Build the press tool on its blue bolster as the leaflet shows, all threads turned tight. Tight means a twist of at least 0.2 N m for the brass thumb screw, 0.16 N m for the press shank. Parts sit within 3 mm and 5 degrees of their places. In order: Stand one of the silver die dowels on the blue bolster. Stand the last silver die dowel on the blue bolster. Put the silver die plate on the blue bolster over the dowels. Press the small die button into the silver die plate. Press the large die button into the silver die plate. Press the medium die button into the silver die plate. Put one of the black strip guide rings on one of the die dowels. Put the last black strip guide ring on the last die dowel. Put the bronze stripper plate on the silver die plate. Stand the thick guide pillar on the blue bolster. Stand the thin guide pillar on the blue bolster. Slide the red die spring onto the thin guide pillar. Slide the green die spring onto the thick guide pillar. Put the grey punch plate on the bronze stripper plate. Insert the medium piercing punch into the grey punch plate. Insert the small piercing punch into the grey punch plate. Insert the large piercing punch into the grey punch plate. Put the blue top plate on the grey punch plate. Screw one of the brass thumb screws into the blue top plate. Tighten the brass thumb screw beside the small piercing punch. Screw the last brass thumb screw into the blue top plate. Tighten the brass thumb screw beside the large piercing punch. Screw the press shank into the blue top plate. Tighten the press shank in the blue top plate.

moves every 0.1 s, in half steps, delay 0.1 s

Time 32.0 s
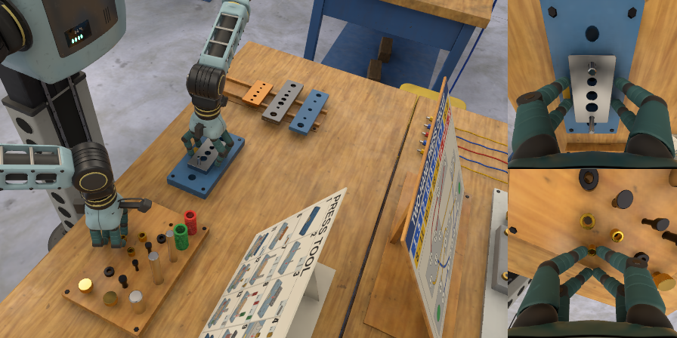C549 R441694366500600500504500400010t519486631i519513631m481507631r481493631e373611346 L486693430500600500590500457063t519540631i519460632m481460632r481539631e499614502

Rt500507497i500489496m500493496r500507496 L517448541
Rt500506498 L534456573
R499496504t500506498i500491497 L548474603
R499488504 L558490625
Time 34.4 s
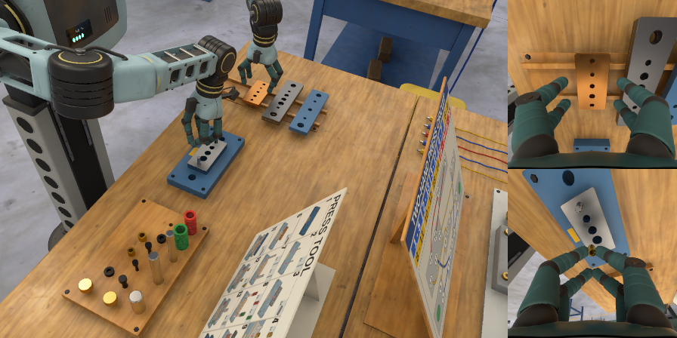C549 R482680428483597484565499424007t519488631i519511631m481506630r481494630e441606380 L520688501500600500590500457066t519541631i519459632m481459631r481541631e485610565

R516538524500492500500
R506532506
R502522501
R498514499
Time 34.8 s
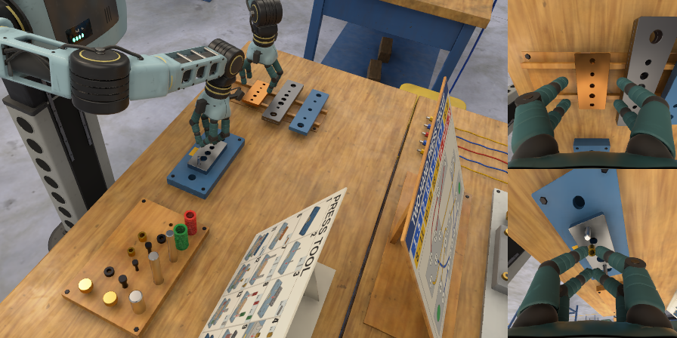C549 R485685433482597483569500427007t519488631i519511631m481506630r481494630e445610388 L519688501500600500590500457066t519541631i519459632m481459631r481541630e485610565

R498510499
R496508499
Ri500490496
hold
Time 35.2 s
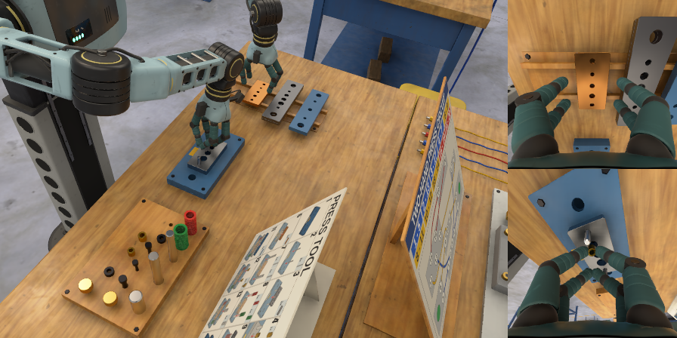C549 R485687433483597484569500428007t519488631i519511631m481506630r481494630e445611388 L519688501500600500590500457066t519541631i519459632m481459631r481541631e485610565

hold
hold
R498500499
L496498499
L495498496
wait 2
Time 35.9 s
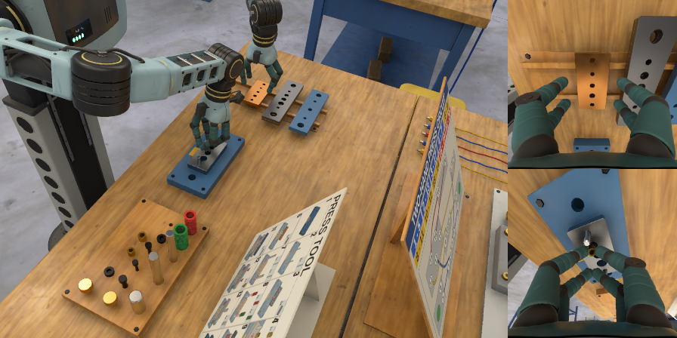C549 R485687433483597484569500427007t519488631i519511631m481506630r481494630e445611388 L519688500500600500590500457066t519541631i519459632m481459631r481541630e485610565

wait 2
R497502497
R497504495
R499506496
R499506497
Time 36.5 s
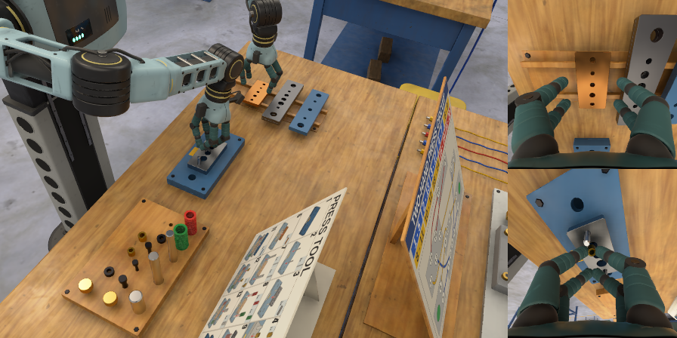C549 R485688433483597484569500427007t519488631i519511631m481506630r481494630e445611388 L519688500500600500590500457066t519541631i519459632m481459631r481541630e485610565

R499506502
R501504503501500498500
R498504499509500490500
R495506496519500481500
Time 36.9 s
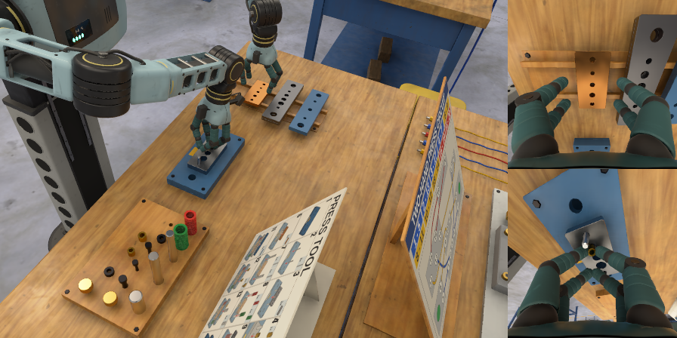C549 R486689433483597484569500427007t519488631i519511631m481506630r481494630e445612388 L519688500500600500590500457066t519541631i519459632m481459631r481541631e485610565

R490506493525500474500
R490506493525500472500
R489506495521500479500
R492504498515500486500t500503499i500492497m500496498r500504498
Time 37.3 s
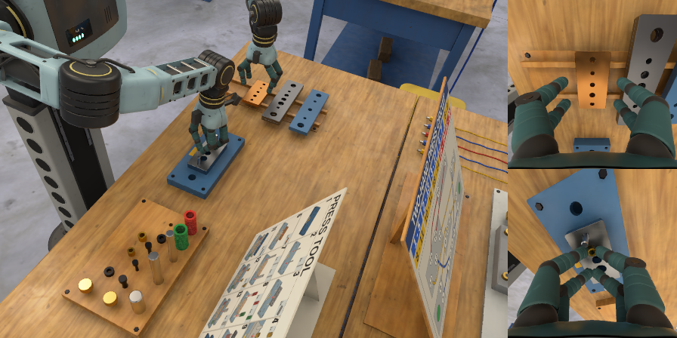C549 R485690432494600494569500428007t519488631i519511631m481506630r481494630e441612380 L519688500500600500590500457066t519541631i519459632m481459631r481541631e485610565

Rt500501500i500497499m500499500r500501500
R496500499503498497500t500499500i500501500m500501500r500499500
Rt500497500i500503500m500503500r500497500
R498498499500500500500t500495500i500505500m500505500r500495500
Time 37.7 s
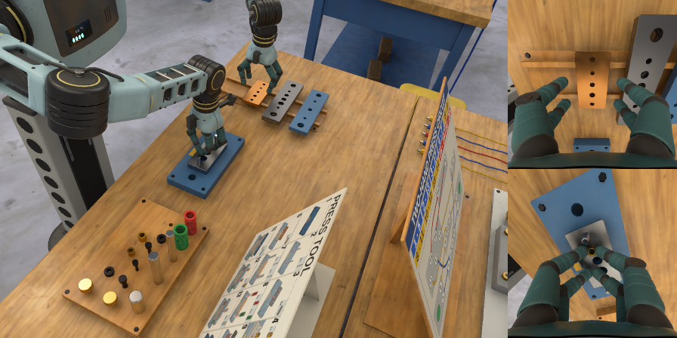C549 R485691432500600500569500428008t519487631i519512631m481507631r481493631e439612376 L519688500500600500590500457066t519541631i519459632m481459631r481541630e485610565

Rt500493499i500507499m500509500r500491500
R498496499t500497500i500505500m500508501r500492501
R496492499m500506501r500494501
R496490499
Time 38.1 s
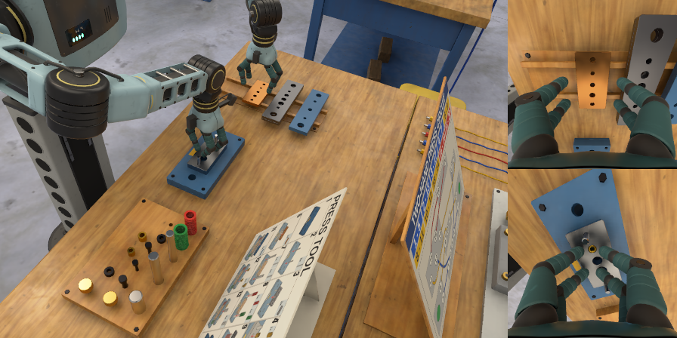C549 R485690432500600500569500428021t519481631i519518631m481514631r481486631e439612376 L519688500500600500590500457066t519541631i519459632m481459631r481541630e485610565

R496490499m500502500r500498500
hold
R498496499
hold
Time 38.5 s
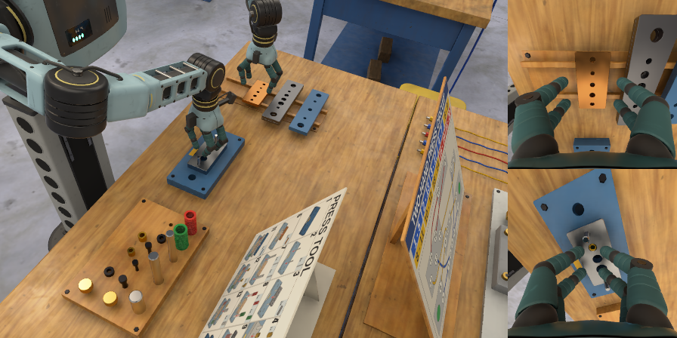C549 R485689432500600500569500428021t519482631i519518631m481517631r481483631e438611376 L519688500500600500590500457066t519541631i519459632m481459631r481541631e485610565

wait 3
R497500497
R497500495
hold
hold
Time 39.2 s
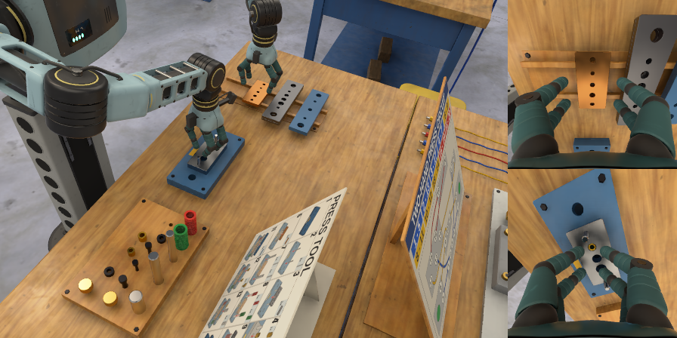C549 R485689432500600500569500428021t519482631i519518631m481518631r481482631e438611375 L519688500500600500590500457066t519541631i519459632m481459631r481541630e485610565

hold
hold
R496486499
R496470499
R490448491500504500500
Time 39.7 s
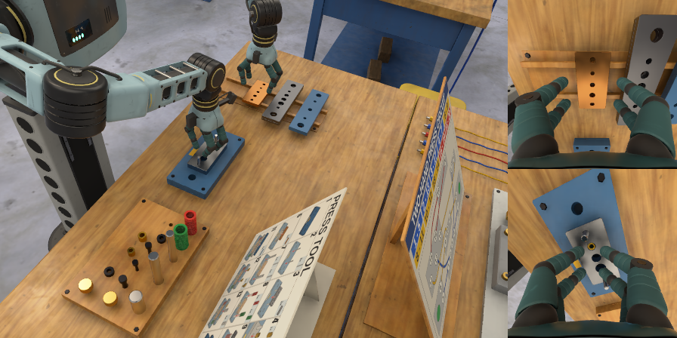C549 R485689432500600500569500428021t519482631i519518631m481518631r481482631e438611375 L519688500500600500590500457066t519541631i519459632m481459631r481541631e485610565

R484438476500508500500t500497500i500503500m500503500r500497500
R470450449500518500500e462466455
R455472421500526500500m500503500r500497500e444472439
R440496396500536500500
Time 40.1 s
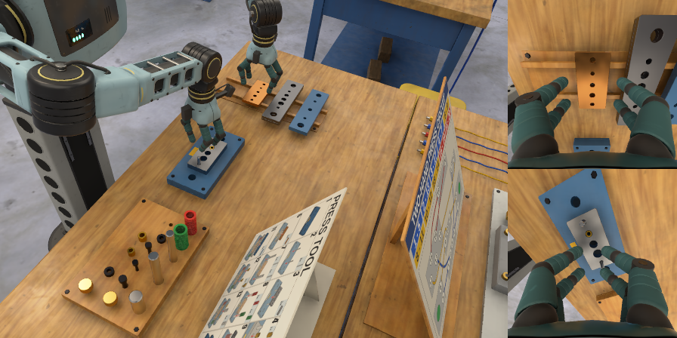C549 R483680427500600500565500424025t519479631i519521631m481520631r481480631e435607372 L519688500500600500590500457066t519541631i519459632m481459631r481541630e485610565

R431510378500542500500
R425514370499546502500
R422516367499546502500
R422516365499546502500
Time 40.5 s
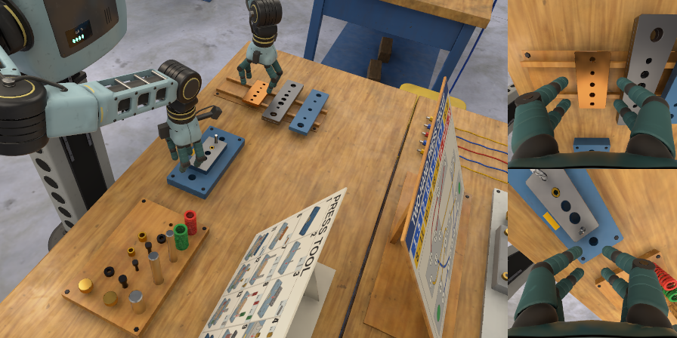C549 R473681409501600500547500412026t519479631i519521631m481521631r481479631e422605359 L519688500500600500590500457066t519541631i519459632m481459631r481541631e485610565

R422516365499548502500
R422516365499548502500
R422514365499548502500e371508464
R425514370499544502500
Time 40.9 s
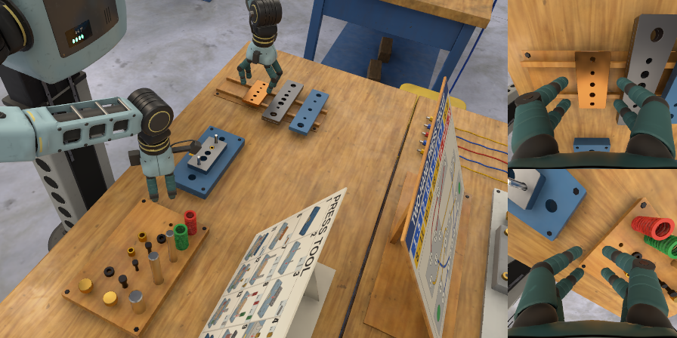C549 R462684388501600500524500403026t519479631i519521631m481521631r481479631e403607349 L519688500500600500590500457066t519541631i519459632m481459631r481541630e485610565

R430512382499540502500 L498500499
R443512405499532502500
R459510431497524501500
R475508459
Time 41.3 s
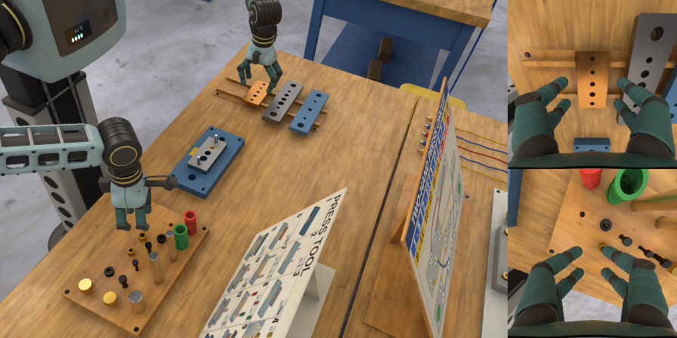C549 R452685371501600501504501400026t519479631i519521631m481521631r481479631e384608345 L519688500500600500590500457066t519541631i519459632m481459631r481541631e485610565

R487508481497508501500
R494506494
hold
R498502499
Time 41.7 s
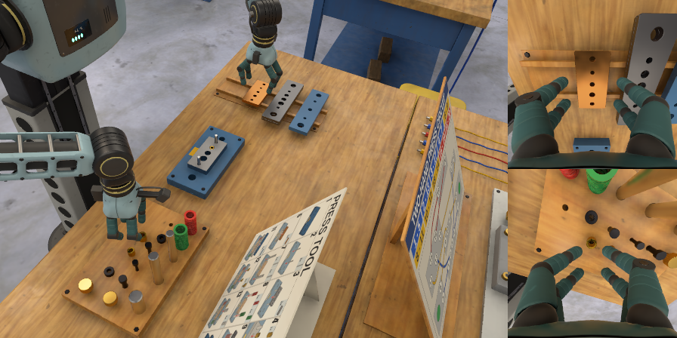C549 R450687367500600500499500400026t519479631i519521631m481521631r481479631e380609345 L519688500500600500590500457066t519541631i519459632m481459631r481541631e485610565

hold
hold
R497500501
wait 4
R499500502
hold
hold
hold
R497506501
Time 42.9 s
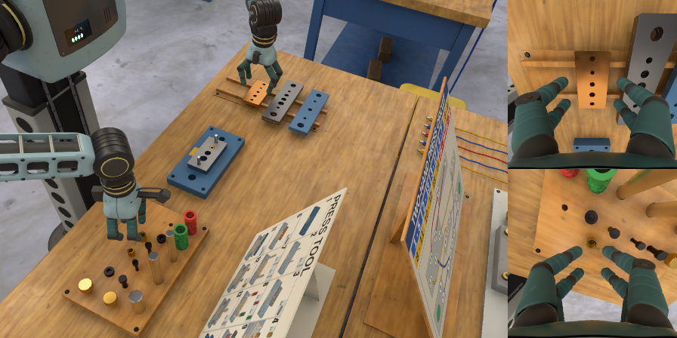C549 R451687367500600500499500400026t519479631i519521631m481521631r481479631e381609345 L519688500500600500590500457066t519541631i519459632m481459631r481541630e485610565

R497516501
R497530501
R499538502
R499536504
